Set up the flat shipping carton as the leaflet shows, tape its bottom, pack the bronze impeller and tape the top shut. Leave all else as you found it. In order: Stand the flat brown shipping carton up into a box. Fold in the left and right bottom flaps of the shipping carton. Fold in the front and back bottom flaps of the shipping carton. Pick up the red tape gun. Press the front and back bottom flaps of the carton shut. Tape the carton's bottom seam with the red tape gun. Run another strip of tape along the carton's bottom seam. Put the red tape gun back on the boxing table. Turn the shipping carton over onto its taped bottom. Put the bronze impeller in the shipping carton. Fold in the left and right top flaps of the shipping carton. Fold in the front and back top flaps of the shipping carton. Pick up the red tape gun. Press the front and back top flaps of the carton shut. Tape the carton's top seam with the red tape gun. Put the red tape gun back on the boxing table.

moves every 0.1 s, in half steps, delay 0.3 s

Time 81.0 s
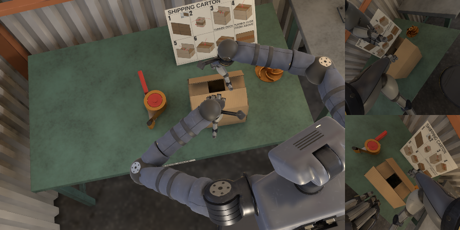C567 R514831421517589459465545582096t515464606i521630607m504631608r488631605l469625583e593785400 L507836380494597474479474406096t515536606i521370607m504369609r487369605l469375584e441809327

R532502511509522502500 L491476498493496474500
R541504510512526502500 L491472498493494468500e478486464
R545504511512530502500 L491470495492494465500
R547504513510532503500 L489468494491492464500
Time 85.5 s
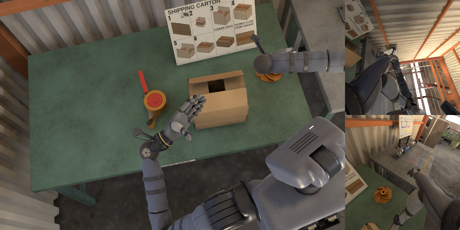C567 R562838444486594532592500539096t515464606i521630607m504631608r488631605l469625583e626790407 L489783362583446489477484404096t515536606i521370607m504369609r487369605l469375584e457837273

B499500579
B500500581
B500500582
B499500580
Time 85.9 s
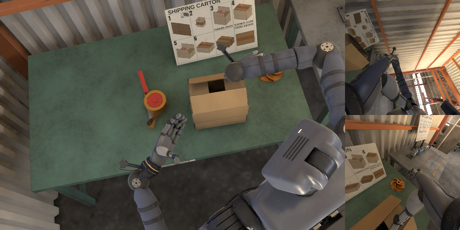C567 R530838439480594528582500557096t515464606i521630607m504631608r488631605l469625583e601790417 L475784345584446507498484401096t515536606i521370607m504369609r487369605l469375584e463837251

R500500500 B499500579
B500500575
B500500570
B499500563
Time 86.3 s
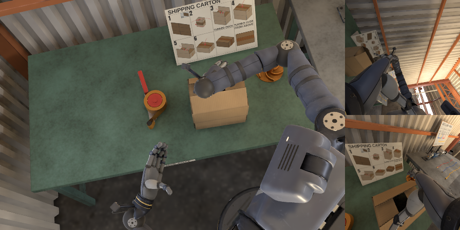C567 R495838426474594523566500575096t515464606i521630607m504631608r488631605l469625583e570790422 L465784321579446527522484404096t515536606i521370607m504369609r487369605l469375584e476837227

B499500556
R503500503 B500500548
B500500538
R503500503 B499500528
